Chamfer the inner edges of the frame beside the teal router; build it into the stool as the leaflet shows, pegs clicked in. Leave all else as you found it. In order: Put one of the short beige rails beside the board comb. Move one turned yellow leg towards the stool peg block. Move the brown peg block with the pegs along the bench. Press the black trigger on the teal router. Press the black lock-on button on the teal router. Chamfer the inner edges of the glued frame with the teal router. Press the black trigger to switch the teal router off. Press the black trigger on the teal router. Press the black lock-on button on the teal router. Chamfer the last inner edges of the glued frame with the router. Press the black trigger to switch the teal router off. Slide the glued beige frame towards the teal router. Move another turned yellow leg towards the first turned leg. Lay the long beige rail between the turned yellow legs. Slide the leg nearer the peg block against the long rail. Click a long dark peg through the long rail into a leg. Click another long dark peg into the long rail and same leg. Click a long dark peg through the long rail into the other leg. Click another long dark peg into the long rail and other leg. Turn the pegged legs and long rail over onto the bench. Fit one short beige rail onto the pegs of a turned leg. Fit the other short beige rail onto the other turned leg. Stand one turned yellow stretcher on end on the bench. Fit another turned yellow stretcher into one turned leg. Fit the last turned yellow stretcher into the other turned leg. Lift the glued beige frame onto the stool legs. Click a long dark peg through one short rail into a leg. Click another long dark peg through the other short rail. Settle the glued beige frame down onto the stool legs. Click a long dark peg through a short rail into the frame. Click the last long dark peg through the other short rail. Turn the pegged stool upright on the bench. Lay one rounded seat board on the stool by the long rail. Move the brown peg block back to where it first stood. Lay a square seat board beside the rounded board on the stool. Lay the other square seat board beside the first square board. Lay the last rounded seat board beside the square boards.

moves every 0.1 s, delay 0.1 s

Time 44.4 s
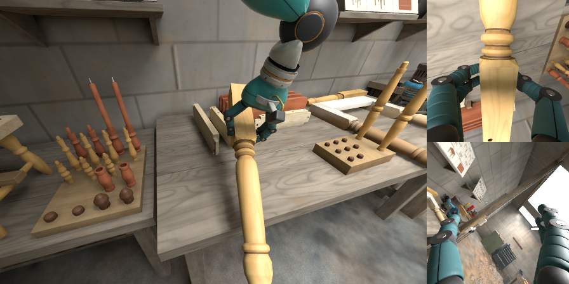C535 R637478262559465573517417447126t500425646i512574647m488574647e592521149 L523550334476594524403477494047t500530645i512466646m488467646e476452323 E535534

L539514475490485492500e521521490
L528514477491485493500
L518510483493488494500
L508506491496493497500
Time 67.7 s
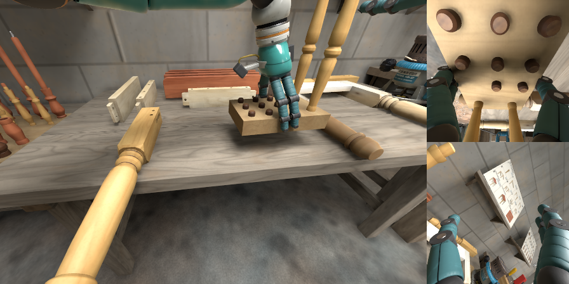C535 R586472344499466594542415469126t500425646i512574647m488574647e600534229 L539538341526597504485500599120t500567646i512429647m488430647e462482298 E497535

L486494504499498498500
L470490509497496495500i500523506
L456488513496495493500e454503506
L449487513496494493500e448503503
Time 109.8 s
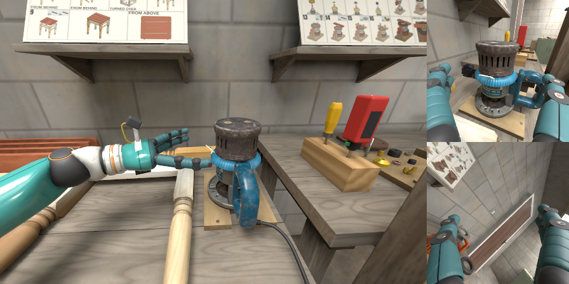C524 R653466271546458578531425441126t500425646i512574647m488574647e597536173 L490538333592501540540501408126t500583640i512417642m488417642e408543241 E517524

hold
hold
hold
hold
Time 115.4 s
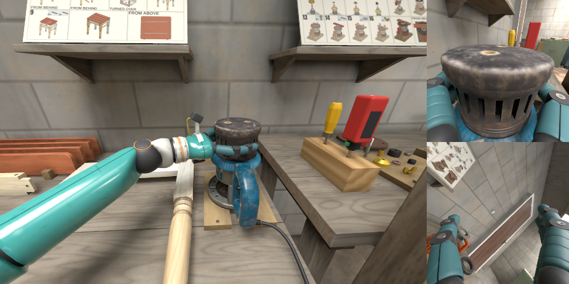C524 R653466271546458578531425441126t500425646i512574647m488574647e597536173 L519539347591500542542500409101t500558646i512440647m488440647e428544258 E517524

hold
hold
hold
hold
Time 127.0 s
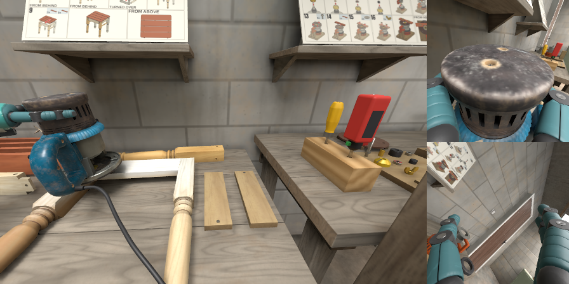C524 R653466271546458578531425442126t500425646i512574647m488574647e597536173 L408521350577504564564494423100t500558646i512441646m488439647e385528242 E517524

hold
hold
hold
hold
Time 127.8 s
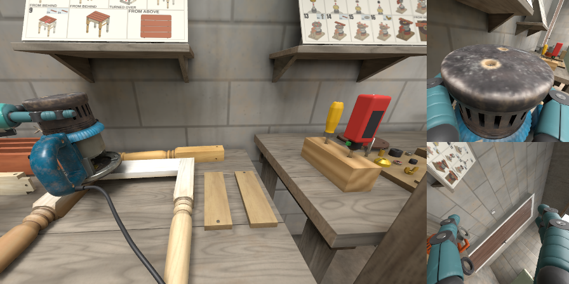C524 R653466271546458578531425442126t500425646i512574647m488574647e597536173 L408521350577504564564493423100t500558646i512441646m488439647e385528242 E517524

E533496
E564491
E588488
E594487
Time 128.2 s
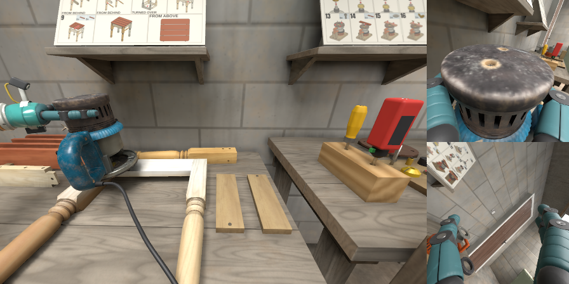C523 R657466252555458572524425438126t500425646i512574647m488574647e590536161 L424522361584504554554493416100t500558646i512441646m488439647e387528255 E524523

E578489
E548493
hold
hold
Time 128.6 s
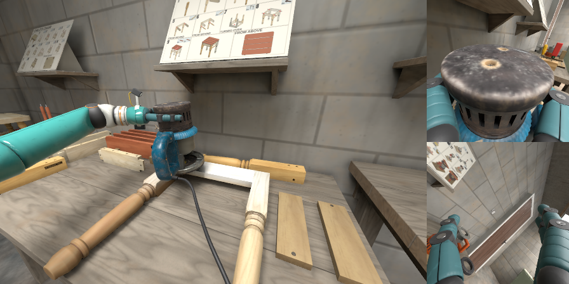C520 R657467197576458549501425434126t500425646i512574647m488574647e563537135 L475523379598504522522493403100t500558646i512441646m488439647e405529293 E544520

hold
hold
hold
hold
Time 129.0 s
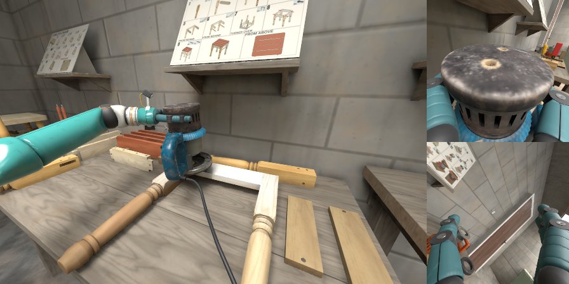C520 R656467192578458547499425434126t500425646i512574647m488574647e560537133 L479523380598504519519493402100t500558646i512441646m488439647e406529295 E546520

hold
hold
hold
hold
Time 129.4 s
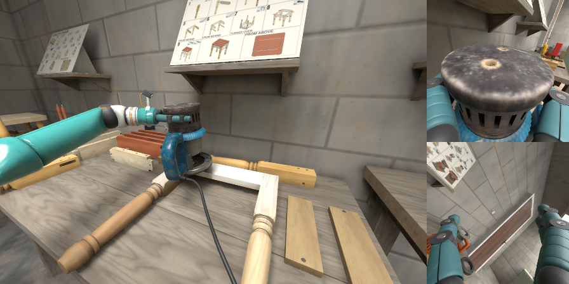C520 R656467192578458547499425434126t500425646i512574647m488574647e560537133 L479523380598504519519493402100t500558646i512441646m488439647e406529295 E546520

hold
hold
hold
hold
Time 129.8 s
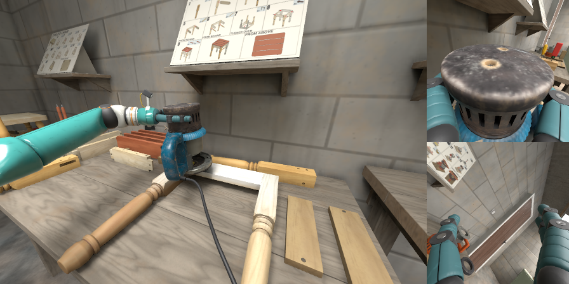C520 R656467192578458547499425434126t500425646i512574647m488574647e560537133 L479523380598504519519493402100t500558646i512441646m488439647e406529295 E546520

hold
hold
hold
hold
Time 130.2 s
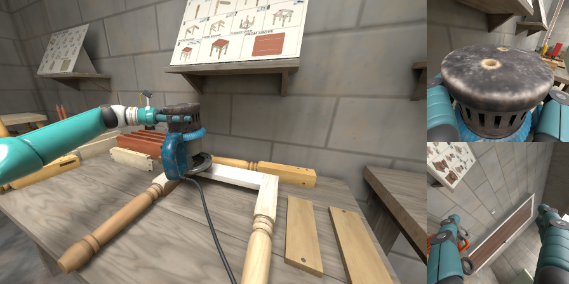C520 R656467192578458547499425434126t500425646i512574647m488574647e560537133 L479523380598504519519493402100t500558646i512441646m488439647e406529295 E546520

hold
hold
hold
hold
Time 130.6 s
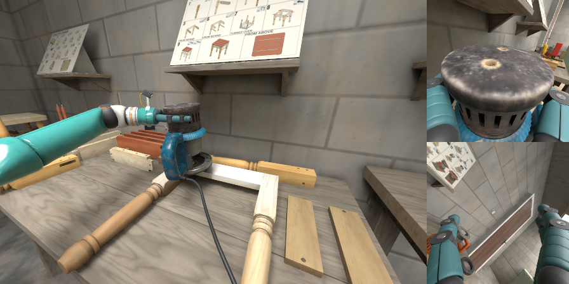C520 R656467192578458547499425434126t500425646i512574647m488574647e560537133 L479523380598504519519493402100t500558646i512441646m488439647e406529295 E546520

hold
hold
hold
hold
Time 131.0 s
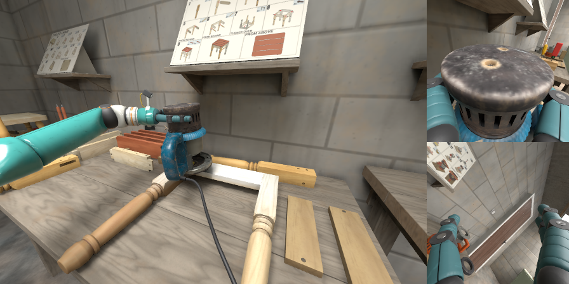C520 R656467192578458547499425434126t500425646i512574647m488574647e560537133 L479523380598504519519493402100t500558646i512441646m488439647e406529295 E546520

hold
hold
L500489496499500502500
L500490493499499505500
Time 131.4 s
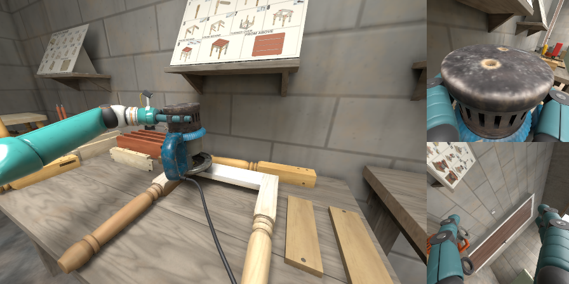C520 R656467192578458547499425434126t500425646i512574647m488574647e560537133 L479523380598504519519493402100t500558646i512441646m488439647e406529295 E546520

L499490490499498507500
L499491489499498507500
L499492491499499505500
L500494495
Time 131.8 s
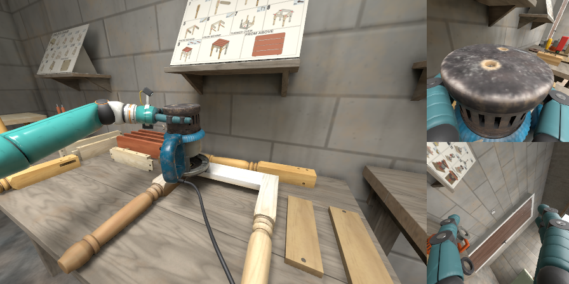C520 R656467192578458547499425434126t500425646i512574647m488574647e560537133 L479523377597512522523495403100t500558646i512441646m488439647e402528293 E546520

L500494497
L500493498
L499491498498501501500
hold
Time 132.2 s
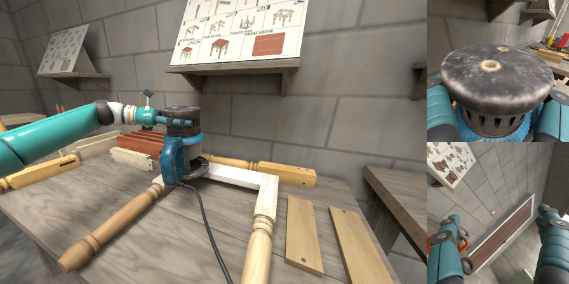C520 R656467192578458547500425434126t500425646i512574647m488574647e560537133 L479525376596514522523496403101t500558646i512441646m488439647e401528292 E546520

hold
L499490498
hold
hold
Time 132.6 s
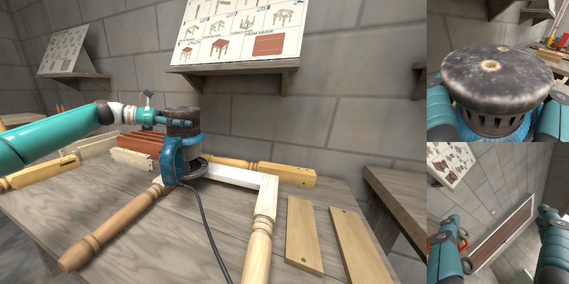C520 R656467192578458547499425434126t500425646i512574647m488574647e560537133 L479525376596515522523495403101t500558646i512441646m488439647e401528292 E546520

L499490498
L499491497
L499491497498500501500
Le497496501
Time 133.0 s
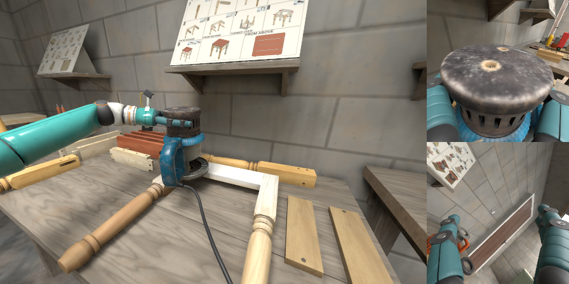C520 R656467192578458547499425434126t500425646i512574647m488574647e560537133 L479526376596514522523495403101t500558646i512441646m488439647e401528292 E546520

Le497496501
Le496495502
Le495495502
Le495495502
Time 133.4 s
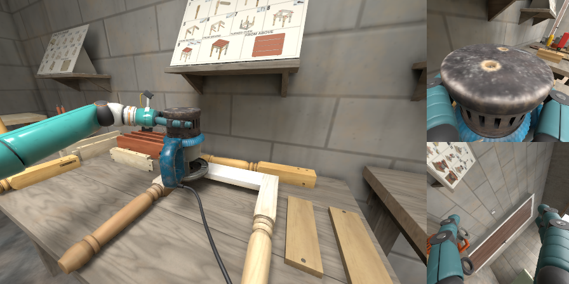C520 R656468192578458547499425434126t500425646i512574647m488574647e560537133 L479526376596515522523495403101t500558646i512441646m488439647e402528291 E546520

Le495495502
Le495495502
Le495495502
Le495495502
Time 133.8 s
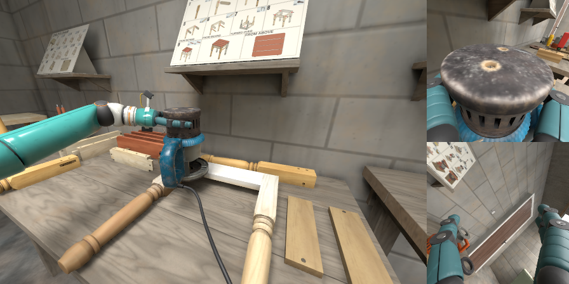C520 R656468192578458547499425434126t500425646i512574647m488574647e560537133 L479526376596515522523495403101t500558646i512441646m488439647e402528291 E546520

Le495495502
Le495495502
Le495495502
Le495495502
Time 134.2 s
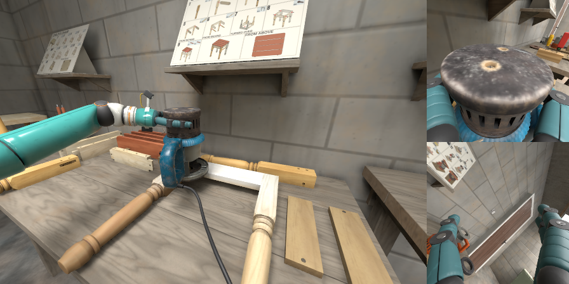C520 R656468192578458547499425434126t500425646i512574647m488574647e560537133 L479526376596515522523495403101t500558646i512441646m488439647e402528291 E546520

Le495495502
Le495495502
Le495495502
Le495495502
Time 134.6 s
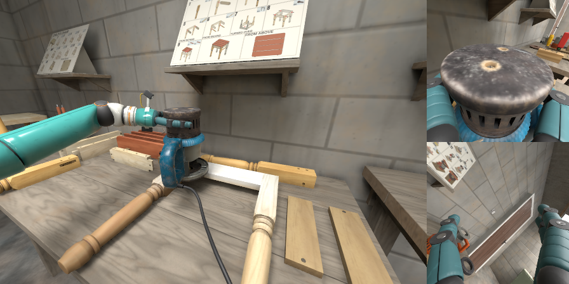C520 R656468192578458547499425434126t500425646i512574647m488574647e560537133 L479526376596515522523495403101t500558646i512441646m488439647e402528291 E546520

Le495495502
Le495495502
Le495495502
Le495495502
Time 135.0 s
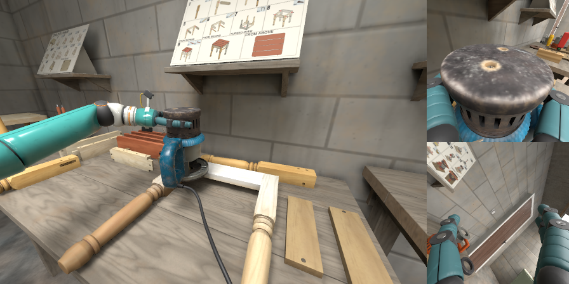C520 R656468192578458547499425434126t500425646i512574647m488574647e560537133 L479526376596515522523495403101t500558646i512441646m488439647e402528291 E546520

Le495495502
Le495495502
Le495495502
Le495495502
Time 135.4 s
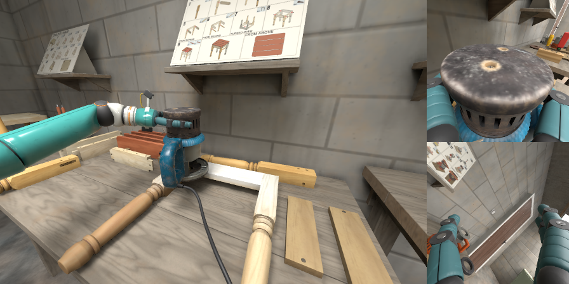C520 R656468192578458547499425434126t500425646i512574647m488574647e560537133 L479526376596515522523495403101t500558646i512441646m488439647e402528291 E546520

Le495495502
Le495495502
Le495495502
Le495495502
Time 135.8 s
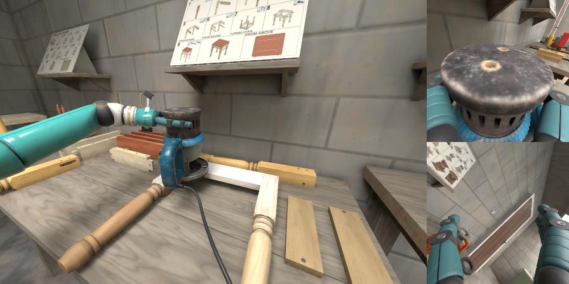C520 R656468192578458547499425434126t500425646i512574647m488574647e560537133 L479526376596515522523495403101t500558646i512441646m488439647e402528291 E546520

Le495495502
Le495495502
Le495495502
Le495495502
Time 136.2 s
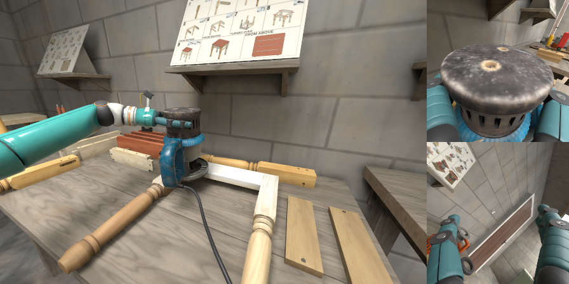C520 R656468192578458547499425434126t500425646i512574647m488574647e560537133 L479526376596515522523495403101t500558646i512441646m488439647e402528291 E546520

Le495495502
Le495495502
Le495495502
Le495495502
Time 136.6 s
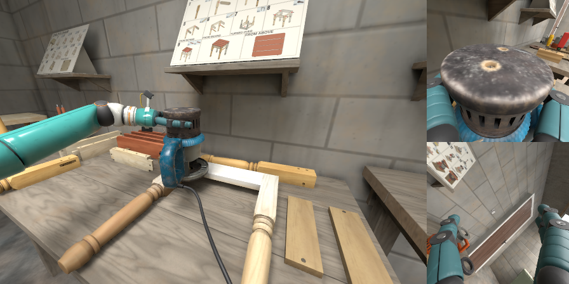C520 R656468192578458547499425434126t500425646i512574647m488574647e560537133 L479526376596515522523495403101t500558646i512441646m488439647e402528291 E546520

Le495495502
Le495495502
Le495495502
Le495495502
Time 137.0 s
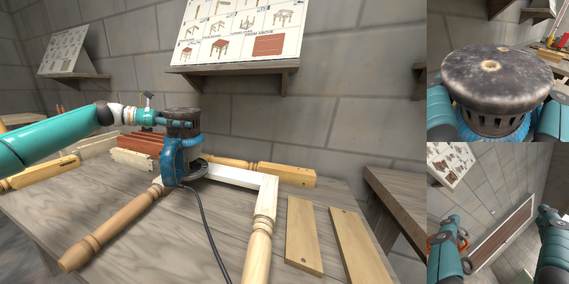C520 R656468192578458547499425434126t500425646i512574647m488574647e560537133 L479526376596515522523495403101t500558646i512441646m488439647e402528291 E546520

L499490499e495495502
L500492499499500503500e494493503
L500493499499500504500e493492503
L500493499499500504500e493492503
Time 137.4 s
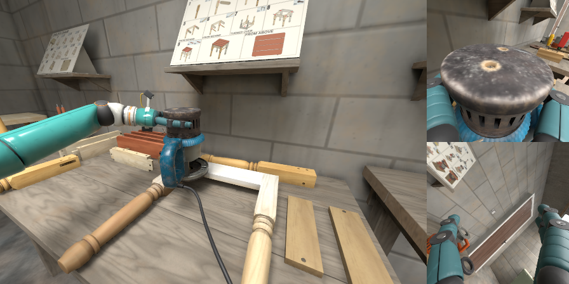C520 R656468192578458547500425434126t500425646i512574647m488574647e560537133 L479527376596516523524495403101t500558646i512441646m488439647e401528292 E546520

L500495499e494493503
L500495499e496495502
L499493499500501502500e496495502
L499492499e496495502
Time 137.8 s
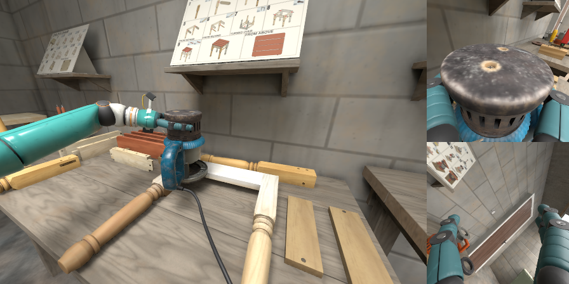C520 R656467192578458547499425434126t500425646i512574647m488574647e560537133 L480529376595519523524496403101t500558646i512441646m488439647e401528292 E546520

L499491499499500501500e495495501
Le495495501
L499490498e495495502
Le495494502
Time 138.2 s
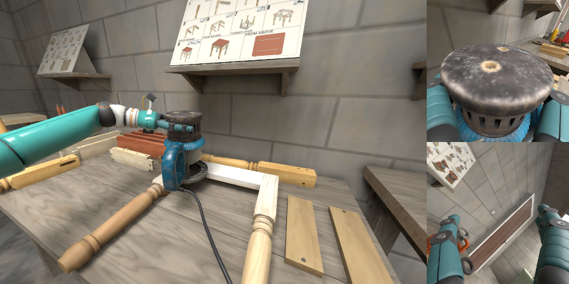C520 R656467192578458547500425434126t500425646i512574647m488574647e560537133 L480529376595519523524496403101t500558646i512441646m488439647e401528292 E546520

Le495494502
Le495494502
Le495495502
Le495495502
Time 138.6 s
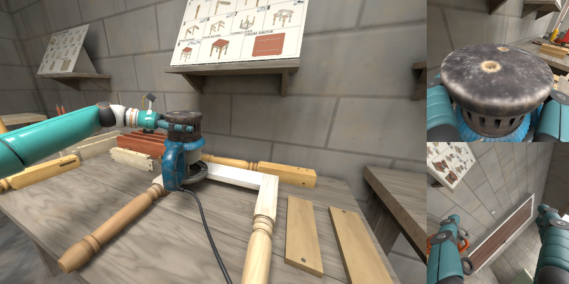C520 R656467192578458547499425434126t500425646i512574647m488574647e560537133 L480529376595519523524496403101t500558646i512441646m488439647e401528292 E546520

Le495494502
Le495494502
Le495495502
L498492499e496495502
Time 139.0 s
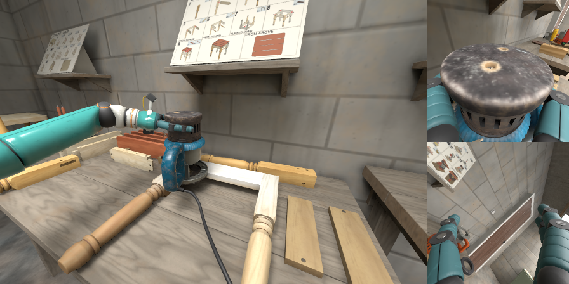C520 R656468192578458547499425434126t500425646i512574647m488574647e560537133 L480529376595519523524496403101t500558646i512441646m488439647e401528292 E546520

L498493498e496496502
L499492498e496496502
Le496495502
Le496494502
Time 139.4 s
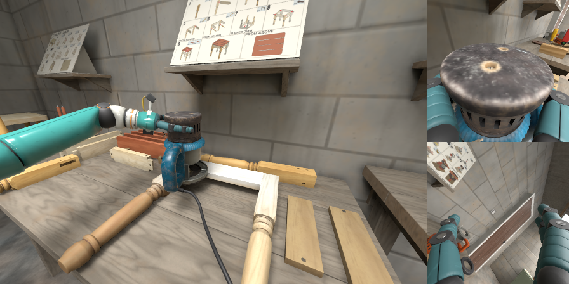C520 R656467192578458547500425434126t500425646i512574647m488574647e560537133 L480530376595519523524496403101t500558646i512441646m488439647e401528292 E546520

Le495494503
Le495494503
Le495494502
Le495494502
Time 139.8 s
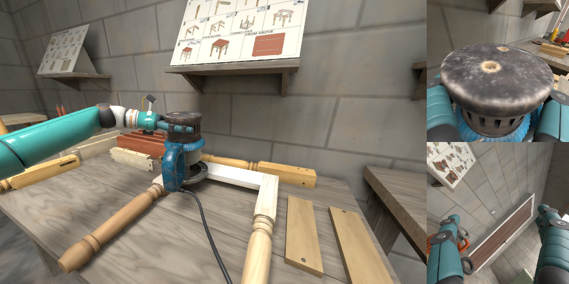C520 R656468192578458547500425434126t500425646i512574647m488574647e560537133 L480530376595519523524496403101t500558646i512441646m488439647e401528292 E546520

Le495495503
Le495495503
Le495494502
Le496494502
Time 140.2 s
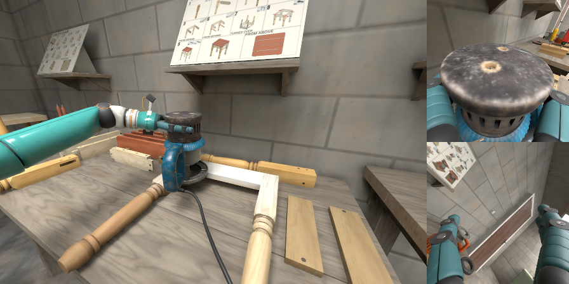C520 R656467192578458547500425434126t500425646i512574647m488574647e560537133 L480530376595519523524496403101t500558646i512441646m488439647e401528292 E546520

Le496494502
Le495494503
Le495494503
Le495494502
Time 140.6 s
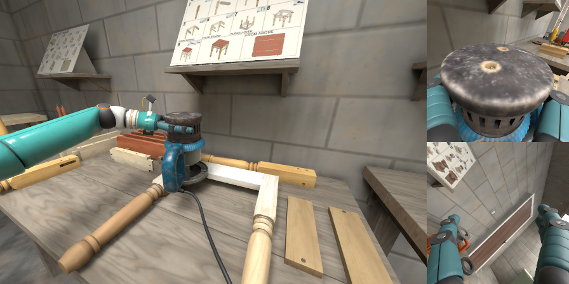C520 R656468192578458547499425434126t500425646i512574647m488574647e560537133 L480530376595519523524496403101t500558646i512441646m488439647e402528291 E546520

Le495495502
Le495495503
Le495495503
Le495494503
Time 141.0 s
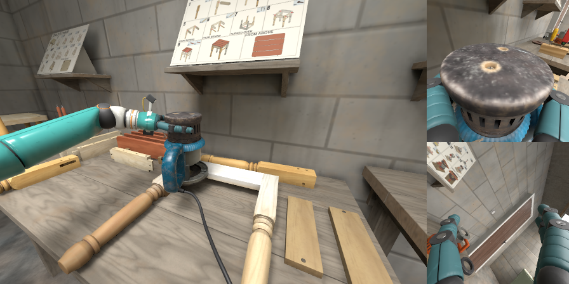C520 R656468192578458547500425434126t500425646i512574647m488574647e560537133 L480530376595519523524496403101t500558646i512441646m488439647e401528291 E546520

Le495494502
Le495494502
Le495494502
Le495495502
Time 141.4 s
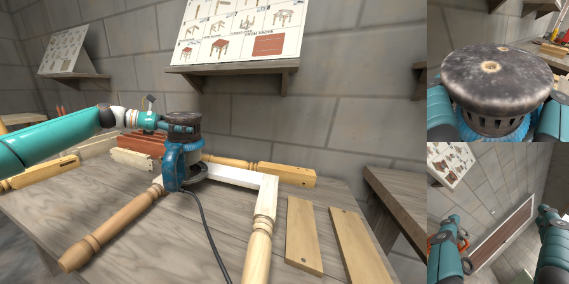C520 R656467192578458547499425434126t500425646i512574647m488574647e560537133 L480530376595519523524496403101t500558646i512441646m488439647e401528291 E546520

Le495495502
L499491499e495495503
L498491500e496494504
L498491502e496494504
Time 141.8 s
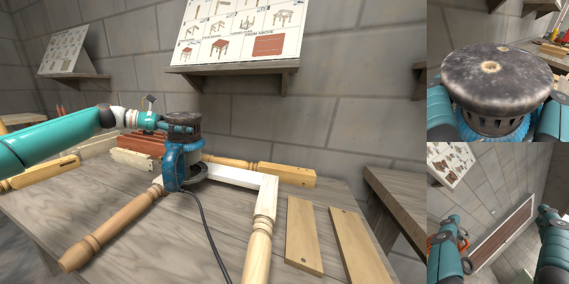C520 R656468192578458547500425434126t500425646i512574647m488574647e560537133 L480530376595519523524496403101t500558646i512441646m488439647e401528292 E546520

L497491503e496493505
L497491503e496493505
L496491504e497493506
L496491505e497493506
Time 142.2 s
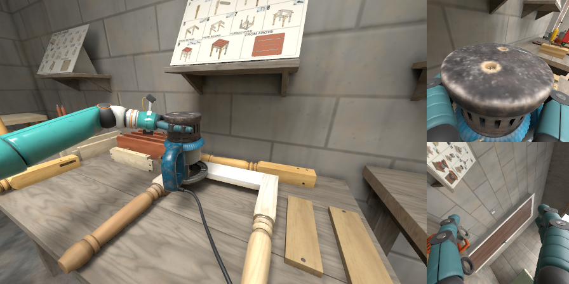C520 R656467192578458547499425434126t500425646i512574647m488574647e560537133 L479530378595519523524496403101t500558646i512441646m488439647e402528293 E546520

L496491505e497493506
L496491504e497493506
L496491505e496493506
L496491505e496493506
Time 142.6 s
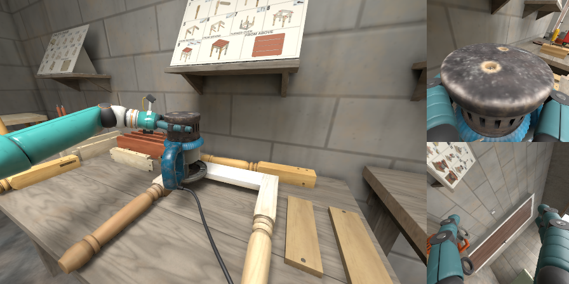C520 R656468192578458547499425434126t500425646i512574647m488574647e560537133 L478530380595519523524496403101t500558646i512441646m488439647e403528294 E546520

L496491504e497493506
L496491504e497493505
L496491505e497493506
L496491505e497493506
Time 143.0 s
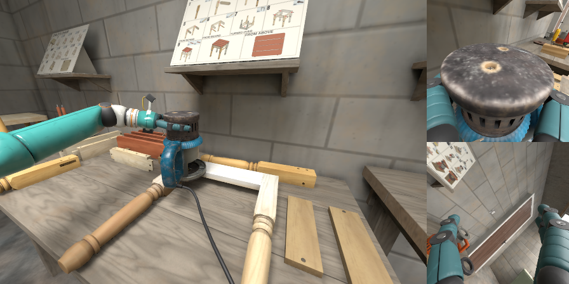C520 R656467192578458547499425434126t500425646i512574647m488574647e560537133 L477530382595519523524496403101t500558646i512441646m488439647e403527296 E546520

L496491505e497493506
L496491504e497493505
L496492503e497493504
L496492502e496493504
